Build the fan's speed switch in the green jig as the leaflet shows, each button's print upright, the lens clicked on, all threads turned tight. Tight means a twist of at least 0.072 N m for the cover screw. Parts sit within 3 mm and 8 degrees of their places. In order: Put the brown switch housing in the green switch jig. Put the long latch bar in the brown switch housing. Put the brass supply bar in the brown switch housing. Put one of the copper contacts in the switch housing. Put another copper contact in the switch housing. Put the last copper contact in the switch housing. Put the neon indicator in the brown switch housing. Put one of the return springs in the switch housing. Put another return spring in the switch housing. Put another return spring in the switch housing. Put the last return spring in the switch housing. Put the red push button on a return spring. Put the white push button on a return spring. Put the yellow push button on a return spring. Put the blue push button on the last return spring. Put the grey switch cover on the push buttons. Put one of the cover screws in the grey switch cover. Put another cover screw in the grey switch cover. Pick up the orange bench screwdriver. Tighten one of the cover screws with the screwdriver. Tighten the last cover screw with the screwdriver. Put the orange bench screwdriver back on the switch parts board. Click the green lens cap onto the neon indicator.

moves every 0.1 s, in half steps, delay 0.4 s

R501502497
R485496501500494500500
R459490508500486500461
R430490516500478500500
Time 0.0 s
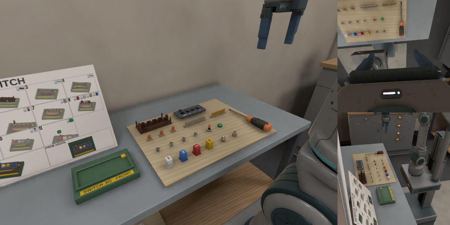C529 R573525385500600501587500549110e562477297

R409496520500472500500
R399500523500470500500
R396500525500470500500
R395500523500468500500
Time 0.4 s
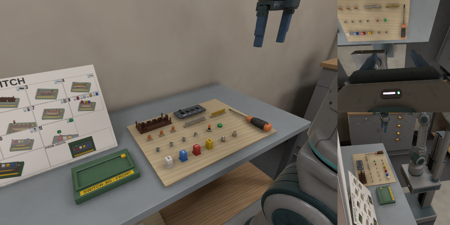C529 R567523387500600501584499555080e561477298

R395502523501468502500
R396502525501468502500
R396502525500470500500
R396502525500470500500
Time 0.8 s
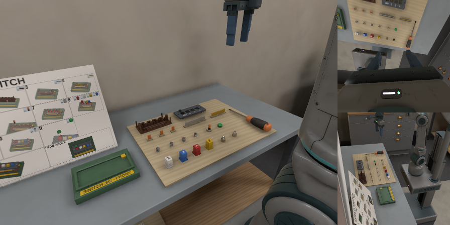C529 R544523392501600500569499572071e555477303

R397502522500468500500
R397502524501468502500
R397502524501468502500
R401514522500468500500
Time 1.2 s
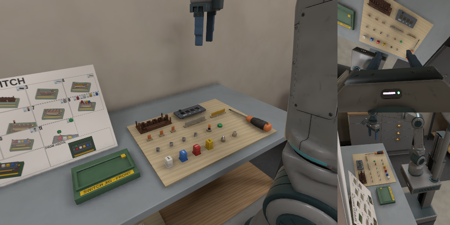C529 R521523398501600500550499586071e545478311

R407532521500470500500
R425558516501470502500
R449584510501468502500
R469600505501468502500e472514512
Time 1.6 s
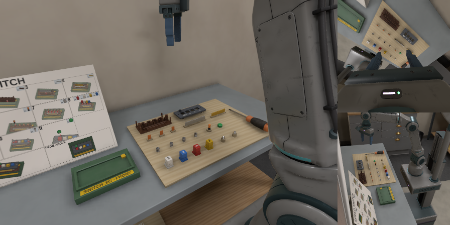C529 R499523403501600501528499596071e533482320

R479606504500470500500
R485606501500470500500
R491608500501468502500
R494608501501468502500
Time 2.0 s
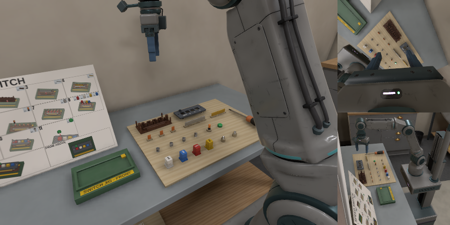C529 R484537406501600500505500600071e525487326

R496608500500468500500
R497608499500470500500
R499608498501470502500
R499594498501472502500
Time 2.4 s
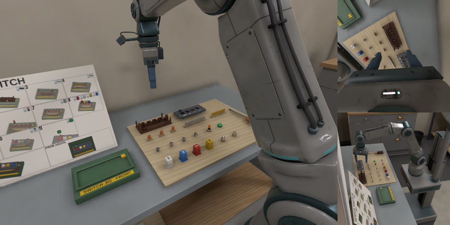C529 R480561407500600500481500598071e522489328

R501574497502478499500e476522524
R501546497502486499500
R501518497
hold
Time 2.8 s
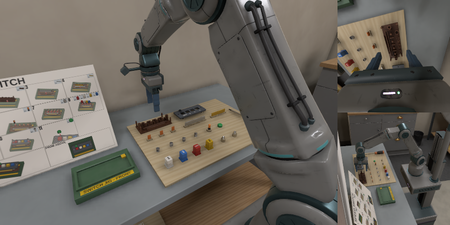C529 R480584407500600500459500591071e518492332

hold
hold
hold
hold
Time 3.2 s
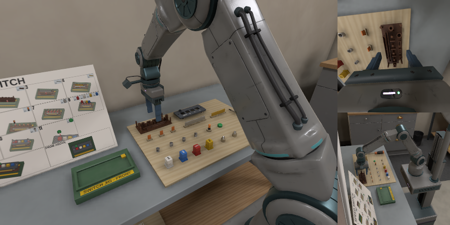C529 R479592407501600501451500587071e516494335

R503502496
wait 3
R497508495
R493516490499500503500
R494526492
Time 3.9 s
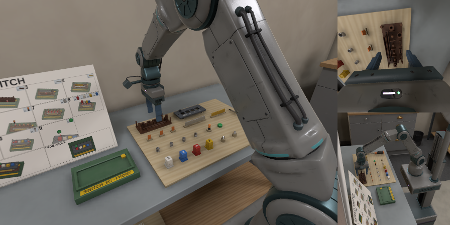C529 R480592407501600501451499587071e516494335

R499532498
R501532497
R501526497
R501516497
hold
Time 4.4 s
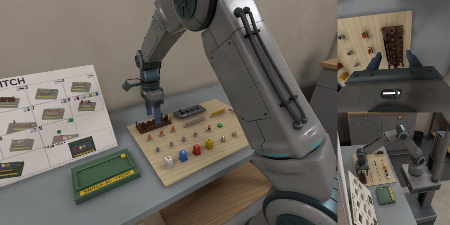C529 R479595406500600500451499587071e515495335

hold
R502498499500500500460
R502500499500500500460
R502500499502500499460
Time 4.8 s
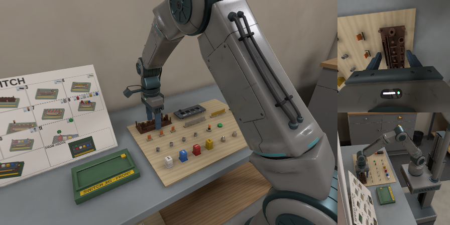C529 R478601406499600500451500587071e514496337

R501500497502500499490
R501502497500500500490
R501502497500500500490
hold
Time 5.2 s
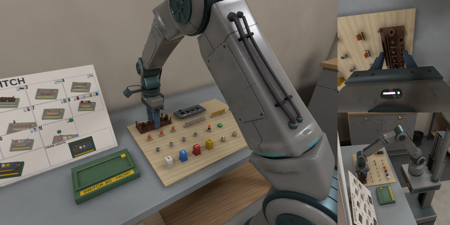C529 R478601406500600500451500587054e514496337

hold
hold
hold
R502492499
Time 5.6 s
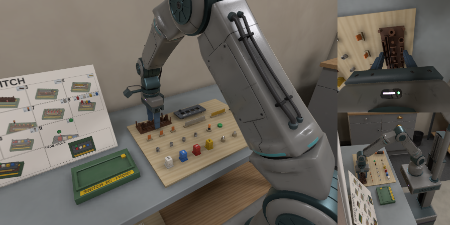C529 R478601406500600500451499587054e514496337

R500478496
R496456479
R490442458
R481456429
R476480406
R469494397
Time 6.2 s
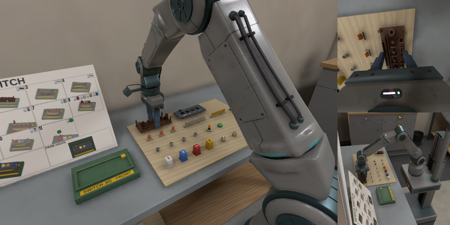C529 R478598406500600501451499587054e515496336

R466498396
R461500399
R457500403e491494462
R447500406
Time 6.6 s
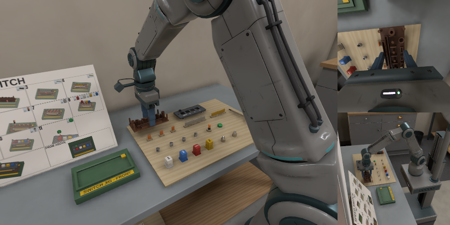C529 R475590395500600501452499587054e519489326

R442502409
R437502413
R435504419498500501500
R447512433
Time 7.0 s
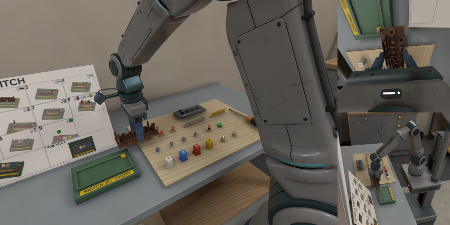C529 R466589370500600501452499587054e521485315

R462518452
R481514476
R495506491
hold
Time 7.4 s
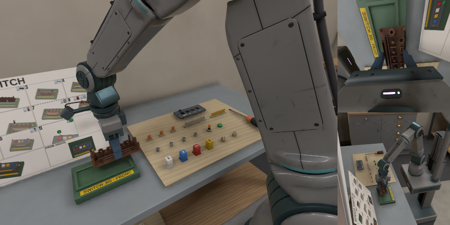C529 R453590352500600501452499588054e517485309

hold
R499506494
R497512490
R497514490
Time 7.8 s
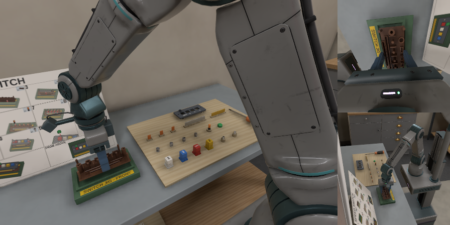C529 R448592345500600500452500587054e514487308

R499510494
R501508497
R502508499
R502508499
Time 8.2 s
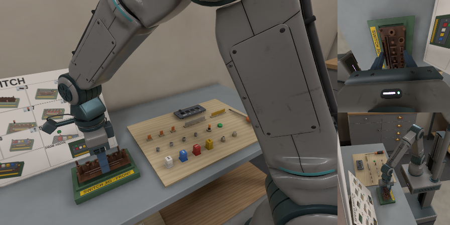C529 R447594344500600500452500587054e514487308

R502508499
hold
hold
hold
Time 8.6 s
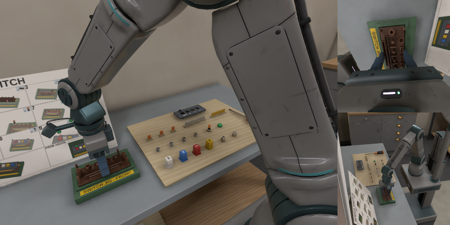C529 R447596344500600500452500587054e513487308

R501502497500500500510
R501502497500500500509
hold
hold
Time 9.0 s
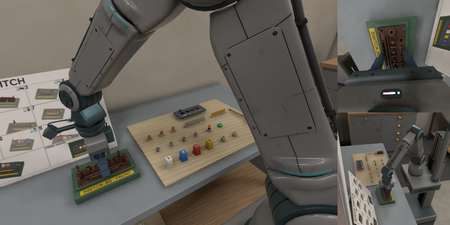C529 R447597344499600500452500587054e512488308

R502500499
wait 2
R502486499
R501472497
R501464497
R505466502
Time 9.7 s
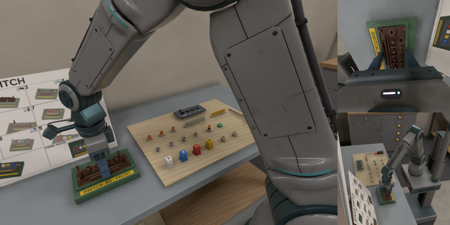C529 R447597344500600500452500587063e512488308

R530474523
R557482545500500500460
R577490562500500500460
R584496567500500500465
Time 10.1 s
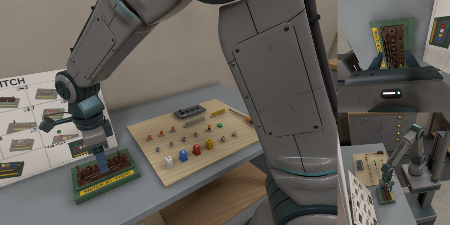C529 R447591344499600500452500587063e515486308

R585500569e522494516
R585502569e515496517
R585502569e515498519
R588500570
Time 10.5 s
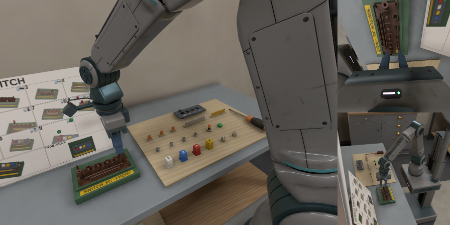C529 R459587354499600500451500587023e522484309

R588500570
R585502569
R585502569
R585502569
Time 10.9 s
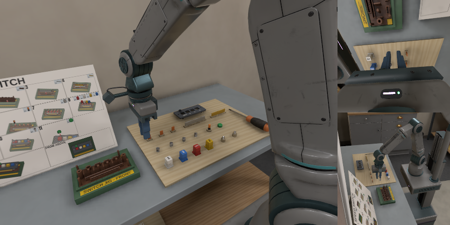C529 R478587370499600500452500587016e528482312

R585500569
R583502570
R583508570
R580516564
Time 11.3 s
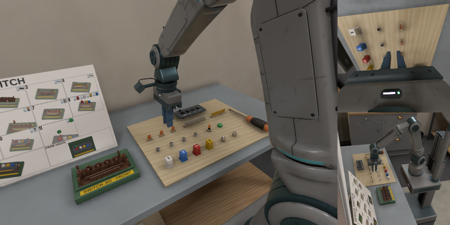C529 R496587386500600500451500587016e531482317

R561530548
R537538528e483522540
R517528511
hold
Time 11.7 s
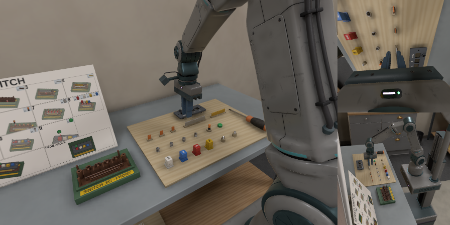C529 R514588401500600500451500587016e533484325

hold
hold
hold
hold
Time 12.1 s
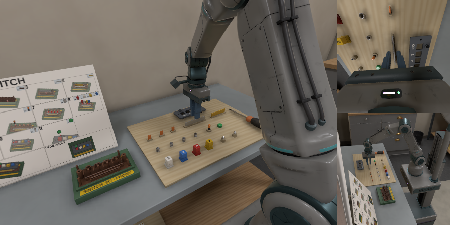C529 R521594407500600500451500587016e531487332

R500508500503500501500
R501516502
R503520501
R502520499
hold
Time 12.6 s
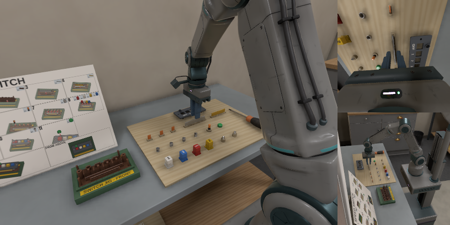C529 R521594407500600500451500587016e531487332

R499504498
hold
R501502497500500500484
hold
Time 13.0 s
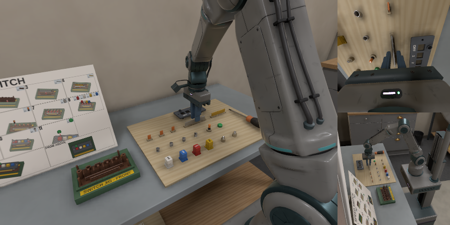C529 R521598408500600501452499587016e531488334

hold
hold
hold
hold
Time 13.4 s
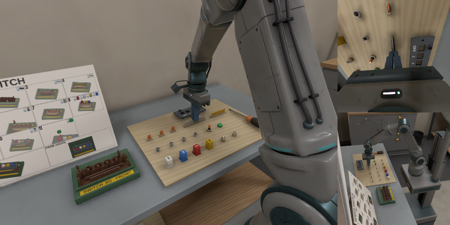C529 R521598408500600501451499587002e531488334

R500484500
R499464498
R492442488
R479434477
R458448458
R438472442
